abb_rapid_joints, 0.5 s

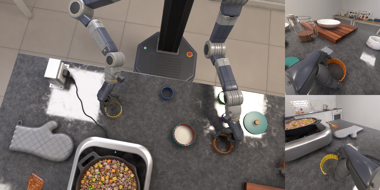R joints 63 62 -95 101 17 -58 116, 594 -243 64, 49 42 -76, 65 -76 0, 51, tips 15 3 125, 15 92 126, 7 45 63, -10 42 56, -22 41 51. L joints 1 31 13 77 -11 -56 58, 672 301 30, 53 -33 -78, -53 -85 0, 57, tips 15 3 125, 15 -95 126, 6 -43 71, -9 -40 63, -21 -39 56. Torso joints 629. Base. Camera 818 -71 1243, -25 -4 -97, -16 99 0
T_ROB_R: MoveAbsJ [62.5,62.3,-95.3,100.6,17.4,-57.8,115.9], vmax, fine, tool0;
T_ROB_R: g_MoveTo 50.7;
T_ROB_R: Set_thumb [15.3,3.0,124.5];
T_ROB_R: Set_index [14.7,92.4,125.6];
T_ROB_R: Set_middle [6.6,44.9,62.8];
T_ROB_R: Set_ring [-9.9,42.5,55.8];
T_ROB_R: Set_little [-21.6,41.5,50.8];
T_ROB_L: MoveAbsJ [0.8,31.3,13.3,77.3,-11.1,-56.1,57.8], vmax, fine, tool0;
T_ROB_L: g_MoveTo 57.4;
T_ROB_L: Set_thumb [15.2,3.0,124.6];
T_ROB_L: Set_index [15.2,-95.3,126.0];
T_ROB_L: Set_middle [6.0,-43.4,70.8];
T_ROB_L: Set_ring [-9.5,-40.0,62.9];
T_ROB_L: Set_little [-20.9,-39.2,56.3];
Set_torso [629.0];
Set_base [0.0,0.0,0.0];

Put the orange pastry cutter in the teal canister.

T_ROB_R: MoveAbsJ [62.6,62.3,-95.3,100.6,17.4,-57.8,115.9], vmax, fine, tool0;
T_ROB_R: g_MoveTo 35.7;
T_ROB_R: Set_thumb [15.4,14.4,124.7];
T_ROB_R: Set_index [15.7,81.6,126.7];
T_ROB_R: Set_middle [6.6,44.4,63.5];
T_ROB_R: Set_ring [-10.0,42.7,55.6];
T_ROB_R: Set_little [-21.1,41.1,51.1];
T_ROB_L: MoveAbsJ [-2.5,32.9,12.4,81.6,-14.1,-62.4,60.9], vmax, fine, tool0;
T_ROB_L: g_MoveTo 42.4;
T_ROB_L: Set_thumb [15.9,-11.5,126.3];
T_ROB_L: Set_index [15.7,-82.1,127.5];
T_ROB_L: Set_middle [6.0,-43.5,65.3];
T_ROB_L: Set_ring [-9.9,-40.4,57.8];
T_ROB_L: Set_little [-20.8,-40.1,52.6];
Set_base [0.0,0.1,0.0];
